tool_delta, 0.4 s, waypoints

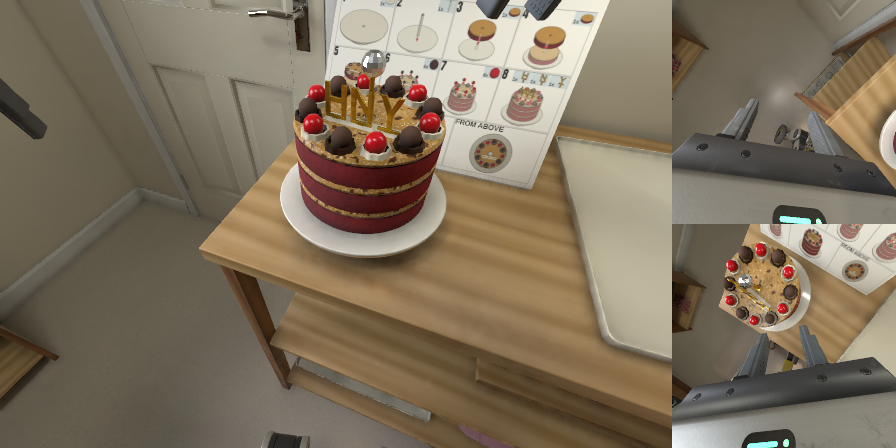R 140 51 276, -22 94 26, 92 11 38, 42. L -380 174 299, -4 97 26, 99 0 15, 68. Base. Camera 356, 0 74 67, 100 0 0

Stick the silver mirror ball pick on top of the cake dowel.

R451533469500499500500 L500500500500500500500 B500500500
